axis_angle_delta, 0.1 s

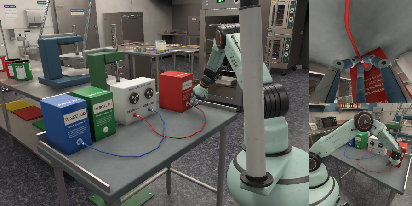R 534 -394 51, 48 1 -88, 73 55 40, 13, tips 0 -10 147, 13 8 147, -16 9 147. Base. Camera -312 860 576, 65 -69 -32, -73 -68 -3

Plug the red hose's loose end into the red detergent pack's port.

position: 0.0 0.0 0.0; gripper: 0.8; thumb: 0.0 0.7 0.0; index: 0.0 -0.1 -0.1; middle: 0.1 0.0 0.0
base: 0.0 0.0 0.0
